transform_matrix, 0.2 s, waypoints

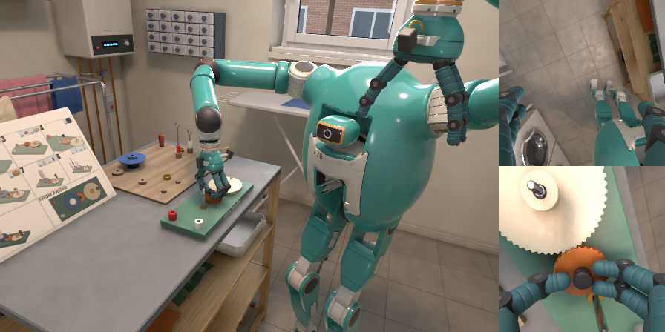R 414 -218 39, 0 6 -100, -9 99 6, 21, tips 0 -20 128, 12 19 131, -12 18 130. L 395 279 405, 0 0 -100, 0 -100 0, 126, tips 0 75 145, 12 -74 147, -12 -74 147. Base. Camera 899 482 540, -61 -67 -42, -76 65 5
right matrix: -0.996 -0.091 -0.001 0.414 -0.091 0.994 0.064 -0.218 -0.004 0.064 -0.998 0.039; gripper: 0.021; thumb: 0.000 -0.020 0.128; index: 0.012 0.019 0.131; middle: -0.012 0.018 0.130
left matrix: 1.000 0.000 0.003 0.395 0.000 -1.000 -0.003 0.279 0.003 0.003 -1.000 0.405; gripper: 0.126; thumb: 0.000 0.075 0.145; index: 0.012 -0.074 0.147; middle: -0.012 -0.074 0.147
base: 0.000 0.000 0.000

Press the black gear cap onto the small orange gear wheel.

right matrix: -0.996 -0.091 -0.003 0.414 -0.091 0.994 0.054 -0.218 -0.002 0.054 -0.999 0.039; gripper: 0.022; thumb: 0.000 -0.020 0.129
left matrix: 1.000 0.000 0.002 0.395 0.000 -1.000 -0.003 0.279 0.002 0.003 -1.000 0.405
